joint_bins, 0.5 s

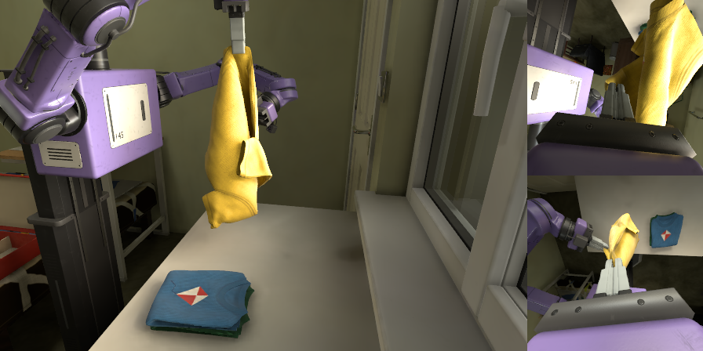R joints 128 19 95 74 -1 -137 -72, 443 -29 1288, 0 15 -99, 17 -97 -15, 4. L joints 111 45 67 99 12 -88 -65, 408 49 1076, -53 -70 -48, 81 -59 -4, 3. Torso joints 742. Base. Camera 651 -794 1258, -18 93 -33, 98 19 1

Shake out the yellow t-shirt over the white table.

139 137 111 141 130 150 175 1 163 152 116 148 107 127 164 0 128 128 128 128
